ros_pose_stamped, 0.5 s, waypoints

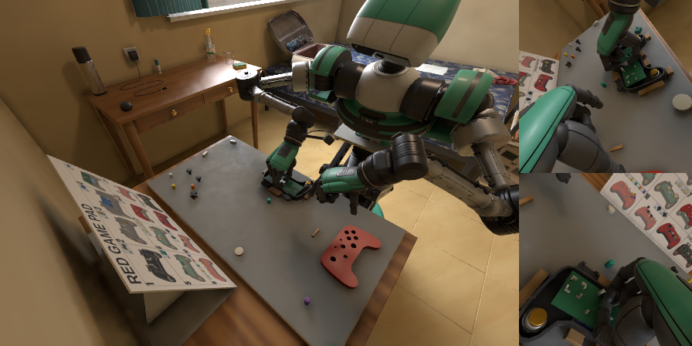R 471 -109 27, 5 0 -100, 100 2 5, 2, tips 18 34 106, 19 57 108, 7 45 63, -10 42 56, -22 42 51. L 509 77 116, 0 0 -100, -19 98 0, 67, tips 15 8 124, 15 -102 124, 7 -44 74, -10 -40 66, -21 -39 59. Base. Camera 913 213 564, -54 -52 -67, -68 73 -2
right_pose: {position: {x: 0.4708, y: -0.1090, z: 0.0272}, orientation: {x: 0.699, y: 0.715, z: 0.015, w: 0.017}}
right_gripper: {position: 0.0022}
right_thumb: {thumb_x: 0.0179, thumb_y: 0.0340, thumb_z: 0.1064}
right_index: {index_x: 0.0186, index_y: 0.0571, index_z: 0.1080}
right_middle: {middle_x: 0.0066, middle_y: 0.0454, middle_z: 0.0625}
right_ring: {ring_x: -0.0099, ring_y: 0.0422, ring_z: 0.0561}
right_little: {little_x: -0.0219, little_y: 0.0422, little_z: 0.0509}
left_pose: {position: {x: 0.5088, y: 0.0770, z: 0.1160}, orientation: {x: 0.094, y: -0.996, z: 0.002, w: 0.001}}
left_gripper: {position: 0.0667}
left_thumb: {thumb_x: 0.0149, thumb_y: 0.0085, thumb_z: 0.1238}
left_index: {index_x: 0.0150, index_y: -0.1024, index_z: 0.1242}
left_middle: {middle_x: 0.0066, middle_y: -0.0440, middle_z: 0.0737}
left_ring: {ring_x: -0.0097, ring_y: -0.0403, ring_z: 0.0658}
left_little: {little_x: -0.0213, little_y: -0.0392, little_z: 0.0593}
base: {forward: 0.0000, left: 0.0000, turn_left: 0.000}

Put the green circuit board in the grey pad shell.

right_pose: {position: {x: 0.4709, y: -0.1089, z: 0.0273}, orientation: {x: 0.699, y: 0.715, z: 0.015, w: 0.017}}
right_gripper: {position: 0.0090}
right_thumb: {thumb_x: 0.0178, thumb_y: 0.0288, thumb_z: 0.1066}
right_index: {index_x: 0.0174, index_y: 0.0632, index_z: 0.1082}
right_middle: {middle_x: 0.0066, middle_y: 0.0449, middle_z: 0.0645}
right_ring: {ring_x: -0.0099, ring_y: 0.0423, ring_z: 0.0575}
right_little: {little_x: -0.0214, little_y: 0.0418, little_z: 0.0511}
left_pose: {position: {x: 0.5672, y: 0.1149, z: 0.1091}, orientation: {x: 0.178, y: -0.984, z: 0.000, w: 0.000}}
left_gripper: {position: 0.0362}
left_thumb: {thumb_x: 0.0149, thumb_y: -0.0122, thumb_z: 0.1244}
left_index: {index_x: 0.0150, index_y: -0.0770, index_z: 0.1257}
left_middle: {middle_x: 0.0066, middle_y: -0.0440, middle_z: 0.0738}
left_ring: {ring_x: -0.0097, ring_y: -0.0403, ring_z: 0.0659}
left_little: {little_x: -0.0210, little_y: -0.0392, little_z: 0.0593}
